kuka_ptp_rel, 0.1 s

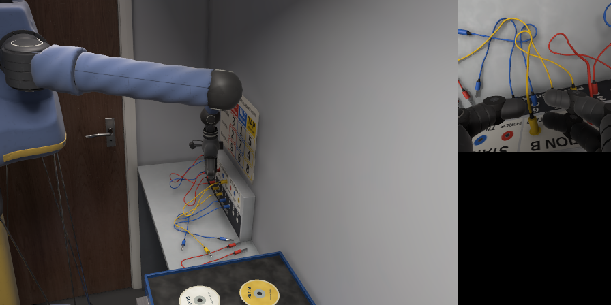R joints 89 37 -111 106 -70 -10 94, 711 -193 194, 4 -2 -100, 43 90 0, 20, tips 0 -22 159, 15 21 160, -15 21 161. Torso joints 946. Base. Camera -64 -1661 1144, 45 77 -45, 88 -48 6

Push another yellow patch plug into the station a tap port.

PTP_REL {A1 -0.61, A2 2.42, A3 -0.18, A4 1.35, A5 0.06, A6 -1.24, A7 6.59}
GRIP(20.3)
